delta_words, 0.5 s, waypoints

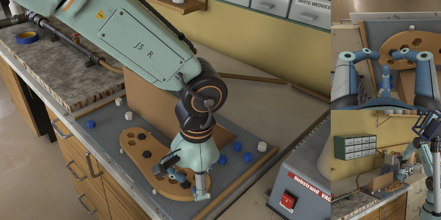R 48 504 383, 0 100 0, -19 0 98, 30, tips 0 -23 132, 20 11 133, -20 11 132. Base. Camera 554, -1 62 79, 100 2 0

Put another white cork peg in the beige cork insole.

R right 77 away 16 tipaway 0 open 1t500499501i501500500m500500500 B500500500
